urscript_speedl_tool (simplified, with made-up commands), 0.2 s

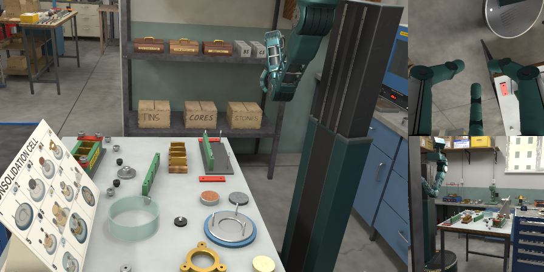R 349 477 1574, -2 100 -6, -61 -6 -79, 41, tips 0 -29 152, 25 14 152, -25 14 152. Base. Camera 1538, 3 42 91, 100 -7 0

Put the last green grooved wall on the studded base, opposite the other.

speedl(in_tool([-0.082, 0.095, 0.049, -0.19, -0.14, 0.21]), a=5)
rq_move(185)
set_thumb([0.000, 0.000, 0.000])
set_index([0.000, 0.000, 0.000])
set_middle([0.000, 0.000, 0.000])
set_base([0.000, 0.000, 0.00])
